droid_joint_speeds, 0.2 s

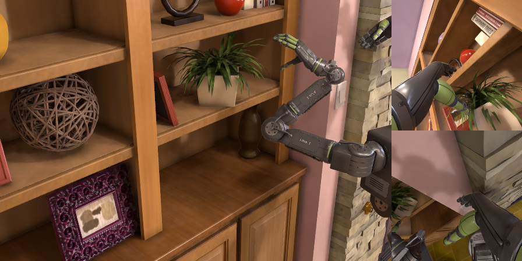R joints 143 31 -68 77 -67 99 -68, 354 -59 619, 5 81 -58, 87 -32 -37, 96, tips 15 -12 123, 21 106 124, 4 106 125, -13 107 122, -28 104 102. L joints 95 33 -34 125 -18 -110 22, 417 310 601, 74 63 -22, -16 -16 -98, 96, tips 15 12 123, 21 -105 124, 4 -107 125, -12 -107 122, -28 -104 102. Torso joints 448. Camera -1058 1343 1106, 82 -38 -42, -42 -91 -2

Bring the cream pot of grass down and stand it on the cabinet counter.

[0.00, 0.00, 0.00, 0.00, 0.00, 0.00, 0.00, 0.00, 0.000, 0.000, 0.000, 0.000, 0.000, 0.000, 0.000, 0.000, 0.000, 0.000, 0.000, 0.000, 0.000, 0.000, 0.000, 0.04, -0.62, -0.24, -0.56, -0.88, -0.34, -0.32, 0.00, 0.000, 0.000, 0.000, 0.000, 0.000, 0.000, 0.000, 0.000, 0.000, 0.000, 0.000, 0.000, 0.000, 0.000, 0.000, 0.000]
